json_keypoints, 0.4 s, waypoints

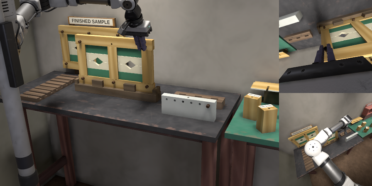R 771 -234 259, 38 -1 -92, 1 100 0, 11. Base. Camera -528 -890 630, 82 43 -37, 45 -89 -4
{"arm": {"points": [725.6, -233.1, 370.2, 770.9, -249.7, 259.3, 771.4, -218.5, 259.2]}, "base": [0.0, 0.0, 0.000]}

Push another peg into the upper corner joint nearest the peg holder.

{"arm": {"points": [744.0, -232.9, 372.1, 786.9, -243.6, 260.1, 787.0, -223.3, 260.1]}}
